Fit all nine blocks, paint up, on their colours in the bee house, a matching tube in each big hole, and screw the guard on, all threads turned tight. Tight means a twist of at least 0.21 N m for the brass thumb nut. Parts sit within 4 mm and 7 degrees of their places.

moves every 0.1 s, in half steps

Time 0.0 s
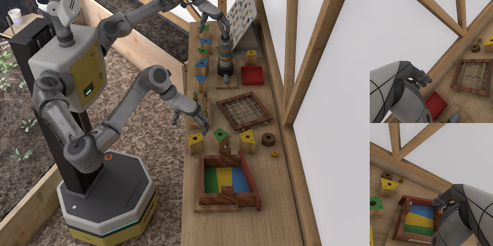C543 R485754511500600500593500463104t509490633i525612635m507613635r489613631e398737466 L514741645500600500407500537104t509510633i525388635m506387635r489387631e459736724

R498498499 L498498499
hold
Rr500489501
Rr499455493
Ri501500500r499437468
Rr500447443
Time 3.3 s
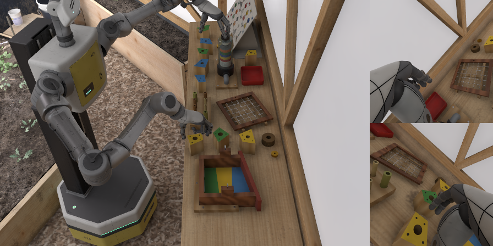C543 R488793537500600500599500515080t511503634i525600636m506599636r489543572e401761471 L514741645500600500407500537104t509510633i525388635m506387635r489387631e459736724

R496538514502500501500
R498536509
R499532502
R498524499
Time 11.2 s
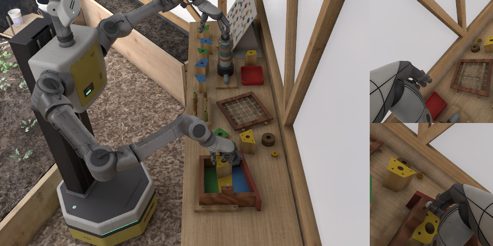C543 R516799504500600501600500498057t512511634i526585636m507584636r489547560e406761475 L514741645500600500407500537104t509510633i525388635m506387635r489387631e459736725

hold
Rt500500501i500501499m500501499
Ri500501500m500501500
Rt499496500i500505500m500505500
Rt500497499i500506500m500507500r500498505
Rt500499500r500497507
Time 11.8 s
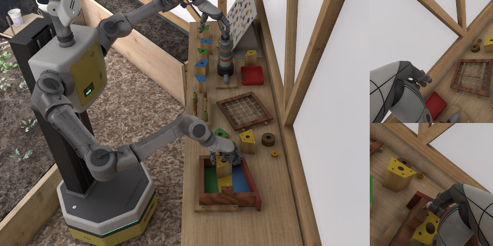C543 R516799504500600501600500498064t512508634i526589636m507587635r489547561e406761475 L514741645500600500407500537104t509510633i525388635m506387635r489387631e459736725

Rt500502500r500497507
R496486499t500503500r500499506
R496464499
R498446499i499500500
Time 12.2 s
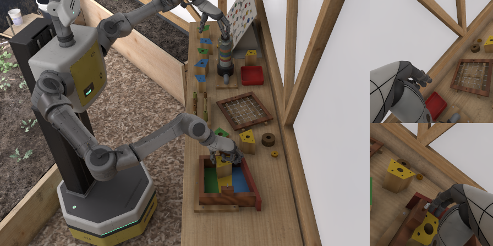C543 R516798504500600501600500498066t512509634i526592635m507592635r489543570e407759475 L514741645500600500407500537104t509510633i525388635m506387635r489387631e459736725

R498444499r500500501
R498458499
hold
R498494499
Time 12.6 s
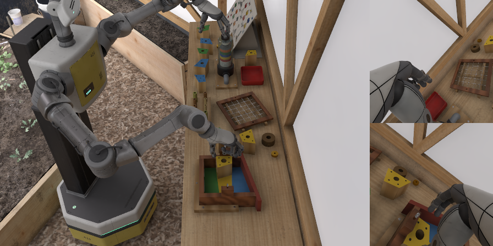C543 R516788504500600501600500498065t512510634i525592635m507592635r489543571e408755475 L513741645500600500407500537104t509510633i525388635m506387635r489387631e459736725

hold
hold
R498480499
R498462499
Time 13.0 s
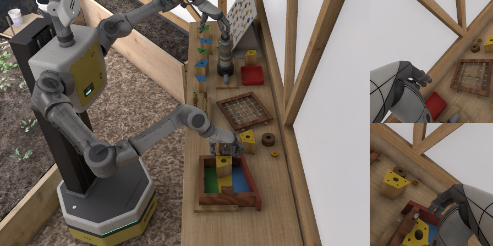C543 R516786504500600501600500498065t512510634i525592635m507592635r489543571e408755475 L514741645500600500407500537104t509510633i525388635m506387635r489387631e459736725

R496444501e508464500
R496438501
R498444499
R498458499
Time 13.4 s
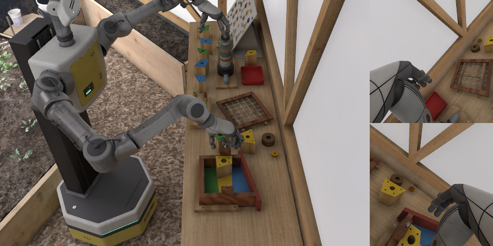C543 R516775504500600501600500498065t512510634i525592635m507592635r489543571e409748474 L513741645500600500407500537104t509510633i525388635m506387635r489387631e459736725

R498478499
hold
hold
hold
B503501504
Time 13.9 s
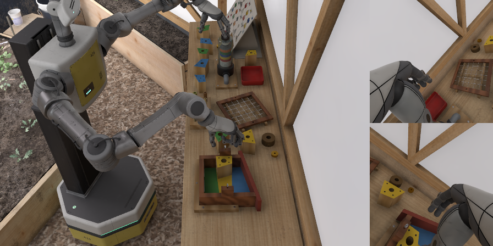C543 R516773504500600501600500498065t512510634i525592635m507592635r489543571e409746474 L514741645500600500407500537104t509510633i525388635m506387635r489387631e459736725

B513504515
B525508529
B532511537
B531510536
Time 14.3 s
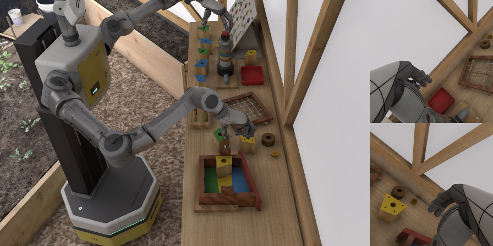C543 R532774515500600501600500505065t512510634i525592635m507592635r489543571e428746479 L519741655500600500405500530104t509510633i525388635m506387635r489387631e460736731

B523507526
hold
hold
hold
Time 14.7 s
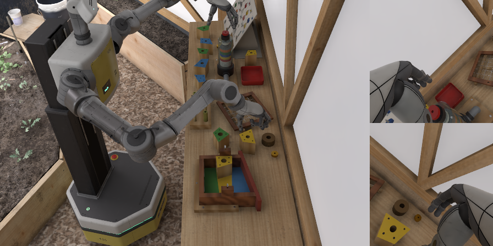C543 R543774524500600501600500509065t512510634i525592635m507592635r489543571e439746481 L524742663499600500403499526104t509510633i525388635m506387635r489387631e460736736

R498498499
hold
hold
hold
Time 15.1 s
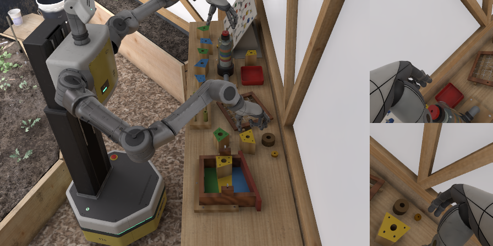C543 R542774524500600501600500509065t512510634i525592635m507592635r489543571e439746482 L524742663499600500403499526104t509510633i525388635m506387635r489387631e460736736

hold
hold
hold
hold
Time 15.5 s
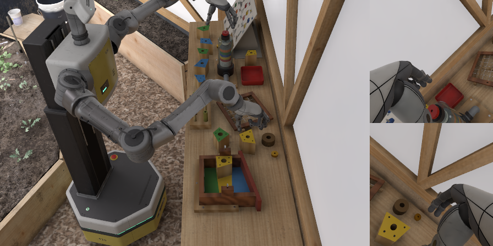C543 R542773523500600501600500509065t512510634i525592635m507592635r489543571e439746482 L523741663500600500403500526104t509510633i525388635m506387635r489387631e460736736

hold
Lr499514501
Lr499542493
Li501500500r500565464
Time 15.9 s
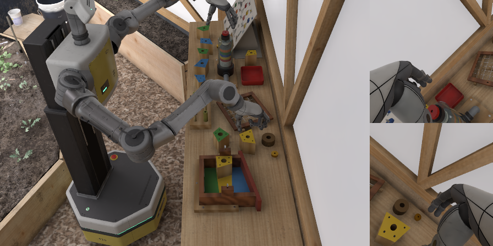C543 R542773523500600501600500509065t512510634i525592635m507592635r489543571e439746482 L523741663500600500403500526104t509510633i525388635m506387635r488405632e460736736

Lr501551445
R498498499 Lr502525454
hold
Lr501501493
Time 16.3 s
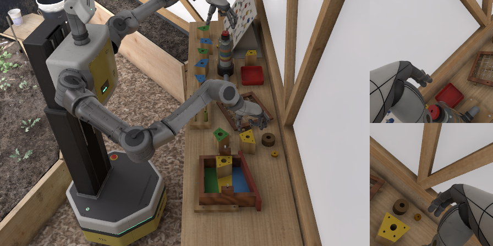C543 R542773523500600501600500509065t512510634i525592635m507592635r489543571e439746482 L523741663500600500403500526104t509510633i526388635m506387635r489457577e460736736

Lt500497501i500501501m500501500r500499495
R487490491 L494498502500510500500t501494501i500505501m500504500
R473480479 L492500509500522500500t501491501i500508501m500508500
R452466464 L487504518500540500500t502490500i500509500m500510500
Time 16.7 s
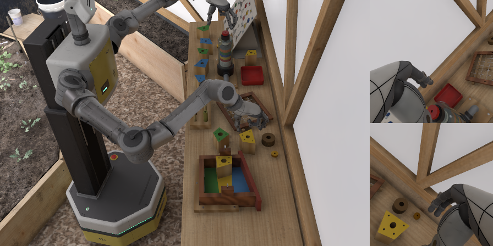C543 R541772522500600501600500509065t512510634i525592635m507592635r489543571e437745480 L523741663499600500405499531098t509505634i526393637m506390635r489456572e459736737

R436454450 L482506524500556500500t501492499m500510500
R423444441 L479508529500568500500t500498500m500505500
R417440434 L480510531500574500500t500499500i500494499m500501500e484530511
R416440431 L480510531500578500500t500490500i500501500m500505500r500500498e498532501
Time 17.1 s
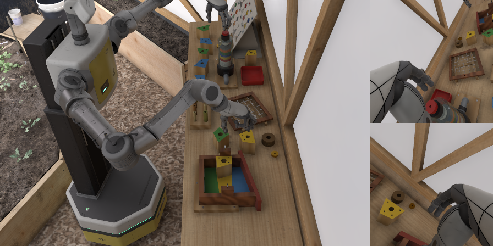C543 R525761510501600501600499509065t512510634i525592635m507592635r489543571e425741469 L519743670500600500430500572082t511498634i526398636m506400635r489456572e452740742

R416440431 L480512531500578500500t500498500i500501500m500502500r500500499e509530493
R414440431499500502500 L480512531500578500500r500500501e517530487
R414438431 L480516533501578502500i500502500r500500501
R416434431 L480516533502578501500e521498486
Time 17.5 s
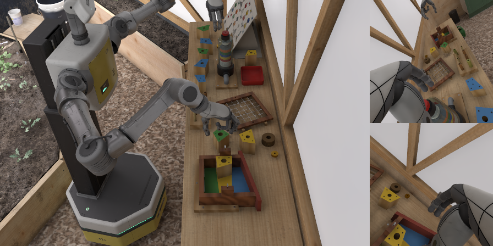C543 R508749496501600500600499509065t512510634i525592635m507592635r489543571e408733459 L516746676500600499479501598078t511495634i526400636m506402635r489456572e454746741

R414438431 L480520531502578501500e511470495
R417442434 L478522531502576501500e508460498
R425446440e460478491 L478524533502578501500e512460492
R441456453e446466493 L480528533502578499500e516464491
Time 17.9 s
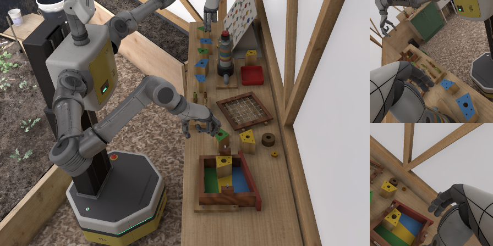C543 R492737483500600500600500509065t512510634i525592635m507592635r489543571e392727455 L511751683500600500534500594078t511496634i526401636m506402635r489456571e455739740

R459470466 L482530532500578500500e517468487
R476480480 L480534533502576501500e513462488
L480534533502578501500e505436490
L480536531502576499500e501414489
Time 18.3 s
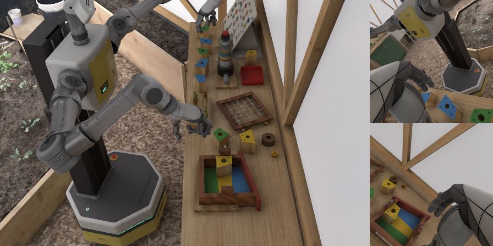C543 R486733478500600500600500509065t512510634i525592635m507592635r489543571e385721454 L508758689500600500574500567078t511496634i526401636m506402635r489456571e456729739

L480534531502574499500e498412486
R496500499 L478538531502572499500e501430483
L480542533502570499500e504450484
R496498501 L483558528500558500500e505480490
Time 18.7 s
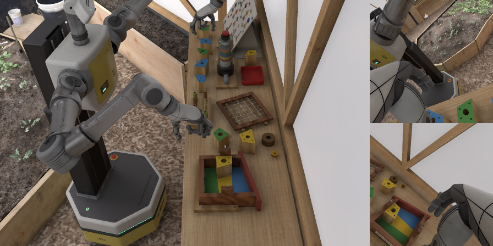C543 R486733478500600500600500509065t512510634i525592635m507592635r489543571e385721454 L504767696500600500599500514078t511496634i526401636m506402635r489456571e455714736

L487576520501542502500e509508495
L493584510502524501500e513522496
L497582503502510499500
L496570501
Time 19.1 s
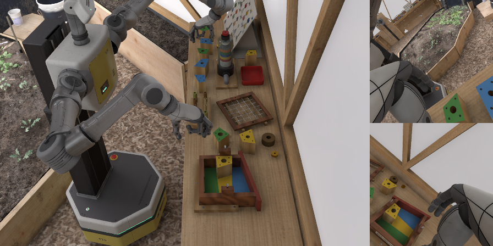C543 R486733478500600500600500509065t512510634i525592635m507592635r489543571e385721454 L503783699499600500600501493078t511496634i526401636m506402635r489456571e457716736

L496556501
L498534501
hold
L498500501
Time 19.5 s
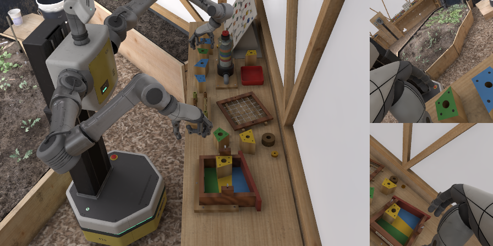C543 R486733478500600500600500509065t512510634i525592635m507592635r489543571e384721454 L503792699500600500600500493078t511496634i526401636m506402635r489456571e458719736

hold
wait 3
L496498501
hold
hold
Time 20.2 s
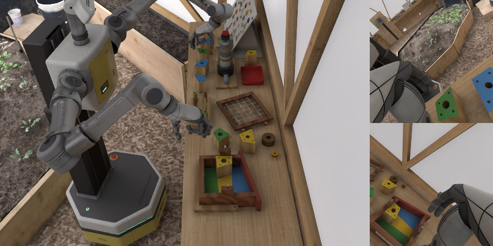C543 R486733478500600500600500509065t512510634i525592635m507592635r489543571e385722454 L503792699500600500600500493078t511496634i526401636m506402635r489456571e457719736

L498500501
L497518511500502500500
L495538520
L494544516
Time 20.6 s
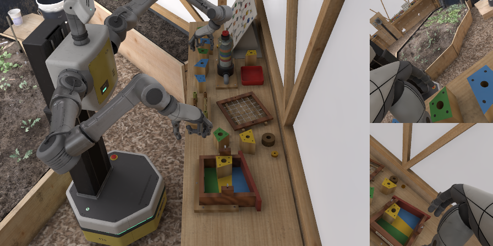C543 R486733478500600500600500509065t512510634i525592635m507592635r489543571e385722454 L502796701500600500600500492078t511496634i526401636m506402635r489456571e457721737

L496536507499500498500
L498520501
hold
hold
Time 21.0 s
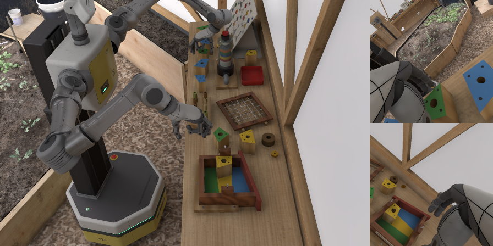C543 R486733478500600500600500509065t512510634i525592635m507592635r489543571e385721454 L502801702500600500600500492078t511496634i526401636m506402635r489456571e457723737

L498498501
Li500499500m500502500
Lt501496500i500502499m500505500
hold
Li500503500m500505500
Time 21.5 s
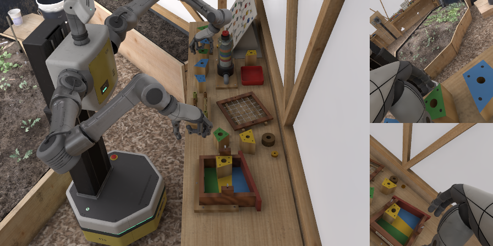C543 R486733478500600500600500509065t512510634i525592635m507592635r489543571e385722454 L502801702500600500600500492071t512492634i525403635m506407635r489456571e457723737

Lt501496500i500505500m500505500
Li500506500m500505500
Lt501496500m500505500
Lt501496500i500505500m500505500
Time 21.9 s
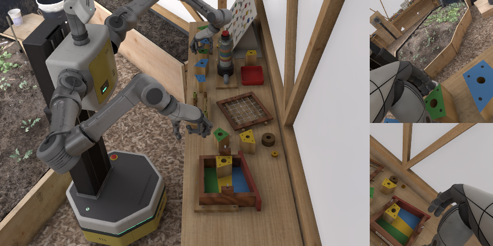C543 R486733478500600500600500509065t512510634i525592635m507592635r489543571e385722454 L502801702500600500600500492061t512488634i525409635m506413635r489456571e457722737

Lt501496500i500505500m500505500
Lt501496500i500505500m500505500
Lt501496500i500505500m500505500
Lt501496500i500505500m501505500
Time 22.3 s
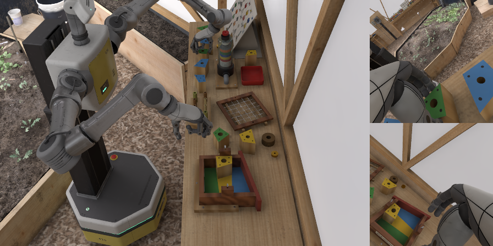C543 R486733478500600500600500509065t512510634i525592635m507592635r489543571e385722454 L502801702500600500600500492051t513484634i525415635m506419635r489456571e457722737

Lt501496500i500505500m501505500
Lt500501500i500499500m500505500
Lt500495500i500501500m500502500
Lt501486498i500505499m499504498r500500497
